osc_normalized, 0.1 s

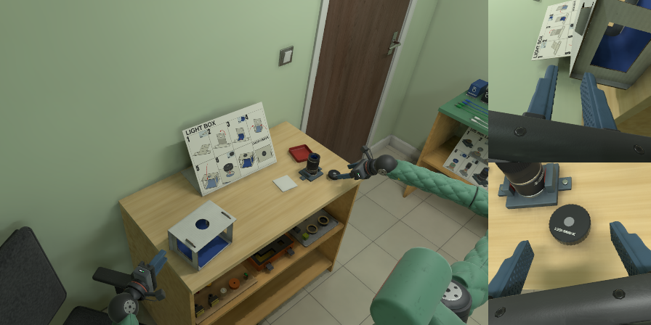R 760 -540 66, 73 21 -65, 28 -96 1, 83. L 701 375 147, 53 -85 -1, -2 0 -100, 26. Base. Camera -107 644 1285, 62 -44 -65, -55 -84 5

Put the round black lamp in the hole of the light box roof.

[0.044, 0.016, -0.040, 0.000, 0.000, 0.000, -0.51, -0.002, 0.000, 0.002, 0.000, 0.000, 0.000, 0.53, 0.000, 0.000, 0.000]
